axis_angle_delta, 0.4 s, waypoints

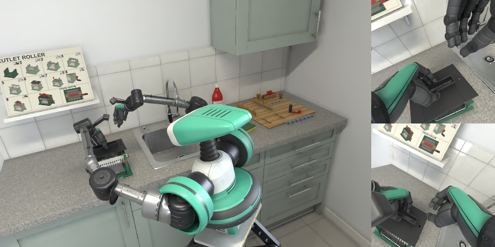R 613 -76 1186, 29 20 -94, 88 -45 17, 14, tips 15 33 124, 21 61 125, 4 62 125, -12 62 122, -27 64 109. L 655 -3 1089, -18 -25 -95, -81 58 0, 20, tips 14 -27 125, 21 -62 125, 3 -62 126, -13 -62 122, -28 -60 109. Base. Camera -347 764 1805, 49 -74 -47, -85 -52 -7

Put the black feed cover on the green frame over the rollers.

right position: 0.0 0.0 0.0; gripper: 1.4; thumb: 0.0 0.0 0.0; index: 0.0 0.0 0.0; middle: 0.0 0.1 0.0; ring: 0.0 0.0 0.0; little: 0.0 0.0 0.0
left position: 0.1 -0.1 -0.2; rotation: 0.00 0.01 -1.00 1.5; gripper: 0.5; thumb: 0.0 -2.7 -0.9; index: -0.1 1.5 -0.5; middle: 0.1 0.7 -0.3; ring: 0.0 0.3 -0.1; little: 0.1 0.3 -0.1
base: 0.0 0.0 0.0
